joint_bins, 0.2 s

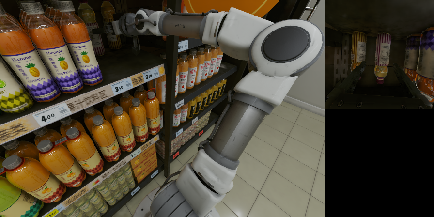R joints -83 -40 -80 101 152 -9 169, 601 -170 1216, 97 15 -19, -15 99 1, 80. Torso joints 155. Camera -17 83 1340, 56 -51 -65, -67 -74 0

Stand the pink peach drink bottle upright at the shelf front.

123 128 123 126 127 132 128 255 128
